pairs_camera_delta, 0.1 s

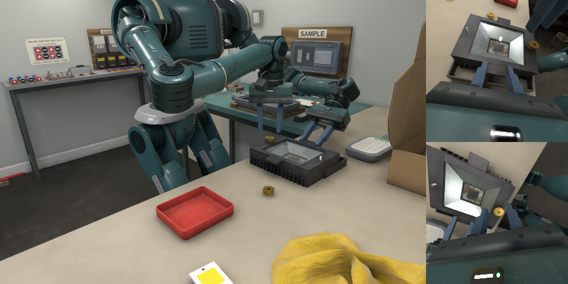R 156 -40 822, 4 93 36, -97 -5 23, 38. L 281 -2 851, -61 75 -27, -64 -26 72, 39. Base. Camera 375, -3 -93 -37

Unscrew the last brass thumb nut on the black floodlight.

R: position x=+4 y=-7 z=+17 rotation rx=+0.4 ry=+10.8 rz=+4.3 | L: position x=+0 y=+0 z=+0 rotation rx=+0.0 ry=-0.3 rz=-0.2 grip=-39
